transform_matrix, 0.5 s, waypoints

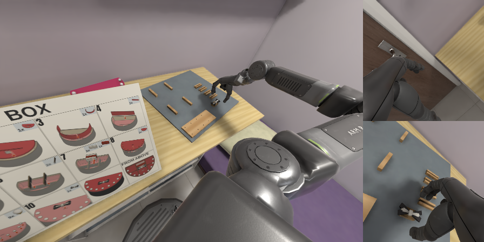R 306 -611 72, 0 -1 -100, 99 -17 0, 65, tips 15 6 124, 24 84 126, 6 87 125, -10 40 66, -21 39 60. L 658 376 281, -1 0 -100, -89 45 1, 96, tips 15 13 123, 23 -104 125, 6 -106 126, -10 -40 66, -21 -39 59. Base. Head -47 43. Camera 144 -62 455, 35 -53 -77, -72 -68 14
right matrix: 0.167 0.986 -0.004 0.306 0.986 -0.167 -0.005 -0.611 -0.006 -0.003 -1.000 0.072; gripper: 0.065; thumb: 0.015 0.006 0.124; index: 0.024 0.084 0.126; middle: 0.006 0.087 0.125; ring: -0.010 0.040 0.066; little: -0.021 0.039 0.060
left matrix: -0.454 -0.891 -0.012 0.658 -0.891 0.454 0.004 0.376 0.002 0.012 -1.000 0.281; gripper: 0.096; thumb: 0.015 0.013 0.123; index: 0.023 -0.104 0.125; middle: 0.006 -0.106 0.126; ring: -0.010 -0.040 0.066; little: -0.021 -0.039 0.059
base: 0.000 0.000 0.000
head: -0.826 0.755

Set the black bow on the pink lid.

right matrix: 0.096 0.995 -0.005 0.306 0.995 -0.096 -0.003 -0.610 -0.003 -0.005 -1.000 0.063; gripper: 0.034; thumb: 0.015 0.022 0.124; index: 0.024 0.071 0.126; middle: 0.006 0.072 0.125
left matrix: -0.454 -0.891 -0.012 0.658 -0.891 0.454 0.002 0.376 0.004 0.012 -1.000 0.281; index: 0.023 -0.105 0.125
